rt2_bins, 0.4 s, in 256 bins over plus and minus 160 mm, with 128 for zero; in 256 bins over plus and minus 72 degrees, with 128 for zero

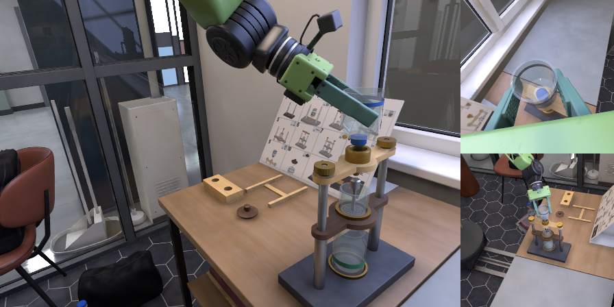R 1030 -213 323, 46 -70 -55, -83 -56 0, 55. Base. Camera 625 -455 445, 49 79 -37, 83 -55 -8

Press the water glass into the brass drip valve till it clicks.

0 128 128 114 128 128 128 145 128 128 128
